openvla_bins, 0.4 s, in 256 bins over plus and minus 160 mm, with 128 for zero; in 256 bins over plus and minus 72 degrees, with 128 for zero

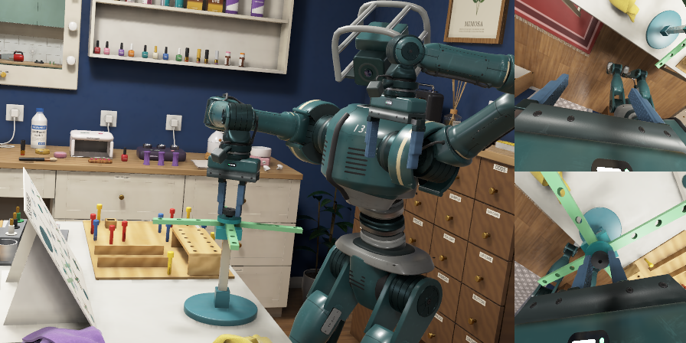R -61 86 1545, -10 98 17, -98 -13 16, 29. L 265 -29 1369, -10 98 17, -54 -20 82, 110. Base. Camera 603, 10 -98 -17

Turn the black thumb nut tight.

128 128 128 122 189 139 0 128 128 128 128 128 128 255 128 128 128
